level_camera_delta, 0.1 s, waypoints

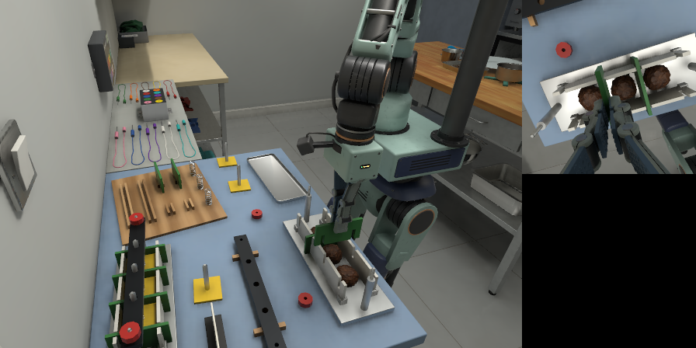R 156 445 537, -1 100 0, -27 0 96, 5. Base. Camera 586, 0 53 85, 100 -1 0

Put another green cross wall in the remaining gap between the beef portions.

R508508497500497500495 B500500500
